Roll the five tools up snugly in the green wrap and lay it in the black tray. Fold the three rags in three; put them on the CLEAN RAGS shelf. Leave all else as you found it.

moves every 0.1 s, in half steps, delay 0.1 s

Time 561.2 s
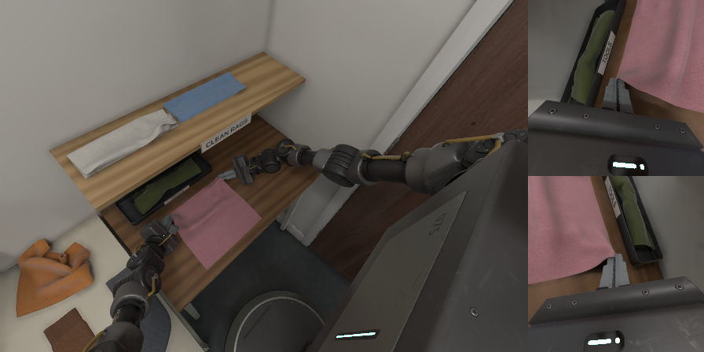C556 R479712387414551493455431557002e572638356 L440712341501550586560569459002e452635236

R495500507500500498500 L491500509
R496498504 L492500505
hold
hold
hold
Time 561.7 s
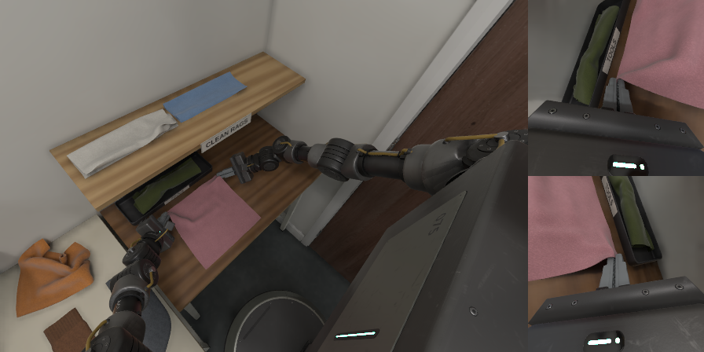C556 R478712388415552492454432557002e567635358 L437712343501551586560568458002e453634239

R500500502498500500510 L500500500500500498510
R500500500498500500507 L500498500500500498507
R500498500
R502498500 L498498498498500500509
R502496502500500498500 L498496498
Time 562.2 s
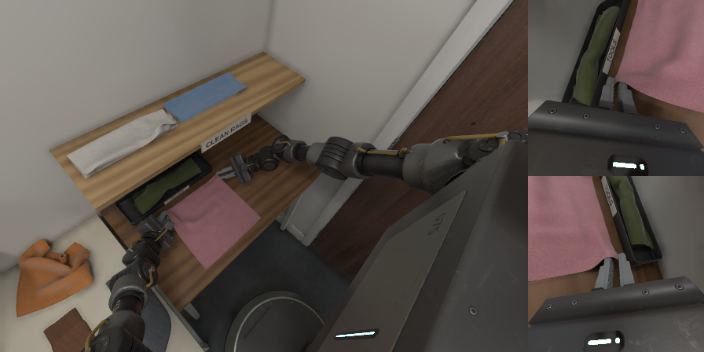C556 R478712389415552492454433558011e567634358 L437712344502551586561568458009e453634239

R502494502500500498509 L498494498498500498509
R507494505498500498500 L495496494
R511494511498500496512 L491494487498498498503
R522492518497500494500 L483494474496498496500
R530490519497502492503 L480490464491498495503
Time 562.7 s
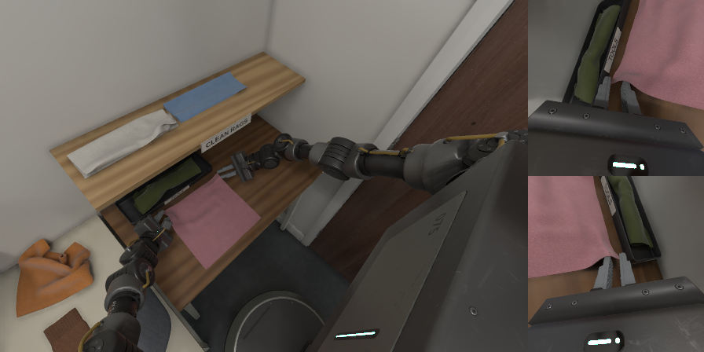C556 R479711390416554491452434558019e570635359 L435711342502553585562566457020e450632236

R537486506493504487500 L490484459485496491500e454472459
R539480490490504481500e565532483 L508478461481496488500
R538478482490504479500e558530480 L519478466481496488500
R532480483492504483503e543520486 L519482472483496490503
R521486486495504486500 L514486480487498493500
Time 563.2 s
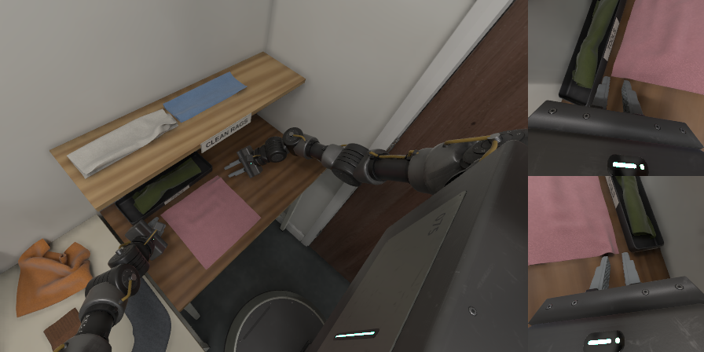C556 R488707390424564490446446564026e584641356 L436707332503564577568555451026e440626227

R513492491497502490500 L509490487491498495500
R508496495
hold
hold
hold
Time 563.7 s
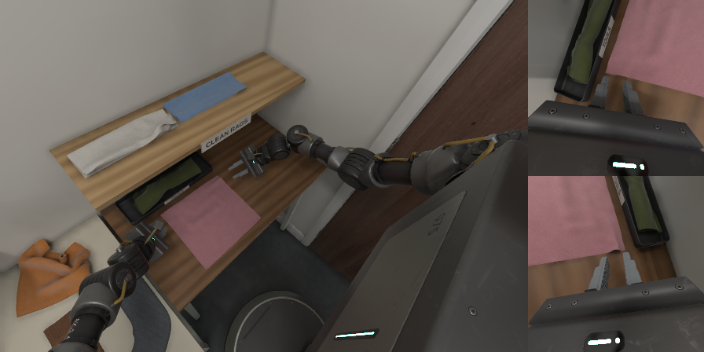C556 R491705388428568490444450566026e586642356 L437705330504568573570550450026e438625226

R503500490496500496500 L510500495494500497500
R510502477493502489503 L521502488489500493503
R518502464488502483500 L532502483483498488500
R523502453486504477500 L544504477478498486500
R527504451483504476500 L548502475474498485500
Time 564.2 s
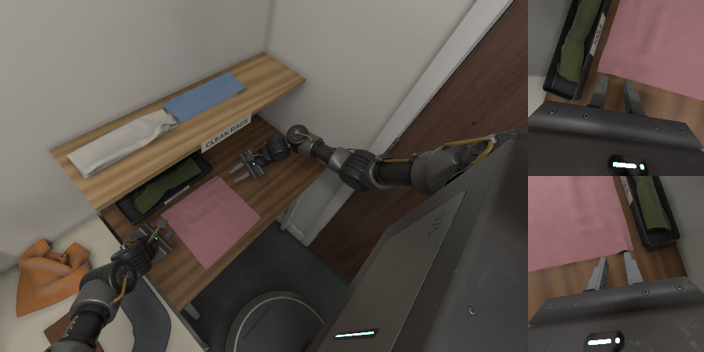C556 R493706383433573486441459569029e587642355 L442706327508574567574541446029e437624226

R527504449485504473500 L549506473472498485500
R527508451485502473500 L547508473474498483500
R527512449485502473500 L552512475474498483500
R525518447485504473500 L552518475474498485500
R525522445485504475500 L550522477474498487500
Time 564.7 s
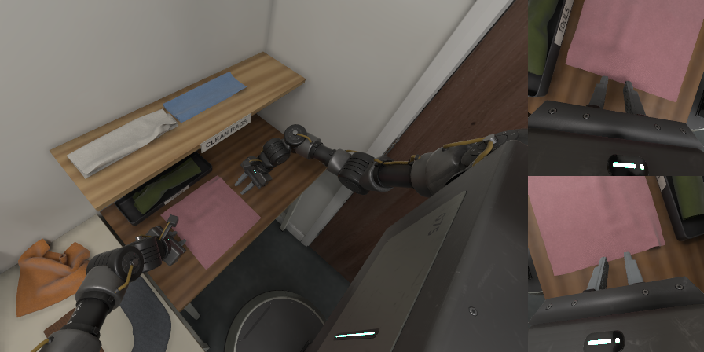C556 R500708370451584478437482575029e587644353 L454708321518585550579518441029e437622229

R521524452488502479500 L544526479478498486500
R518524460490500483500 L537524484483500488500
R513518471493500487500 L527518489487500493500
R508512479495500490500 L519512492491500495500
hold
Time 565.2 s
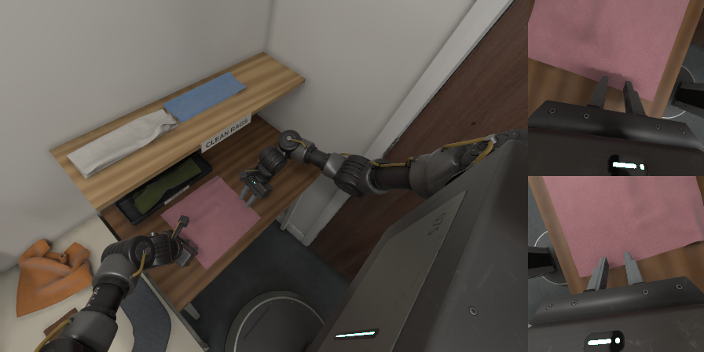C556 R505713360463589471437499577029e583644351 L464713317525590536580502440029e441624236

R502502496 L504502498
hold
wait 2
R502504502 L500504500
R504508502 L500508500
R504512504 L500512500
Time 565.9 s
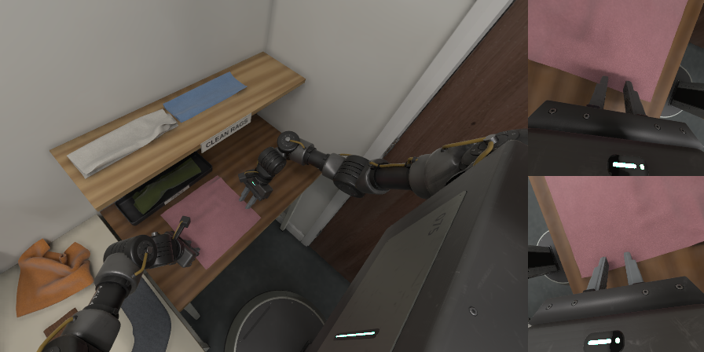C556 R505714359465589471437500577029e583644351 L464715316526590535580500440029e442624236

R504512504 L500512502
R502512504500502500500 L500512502e503498510
R502512502 L500510502
L500506500
hold
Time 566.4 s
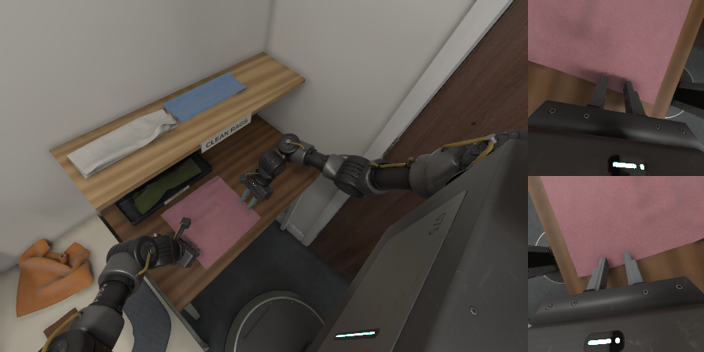C556 R506717360465589471437500578029e583644351 L464717317526590535580500440029e443624238

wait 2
L500500500
R500502500 L500502500
R500504500 L500504500
R500506500 L500506500
R502506500500500500497 L500506500500500500497
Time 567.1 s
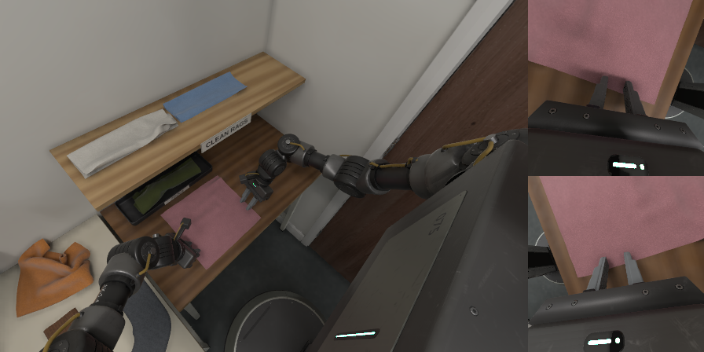C556 R506717360464589471437500578029e583645351 L464717317526590536580500440029e443625238

hold
hold
hold
hold
L500504500
R500504500502500498497 L500504500498500500497
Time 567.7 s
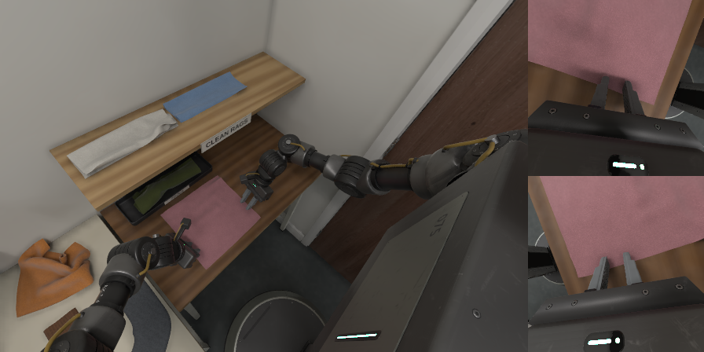C556 R506717360464589471437500578026e583645351 L465718316526590536580500440026e443625238

hold
R500506500500500498497 L498504500500500500497
hold
R502504500500500500497 L498506500500500500497
hold
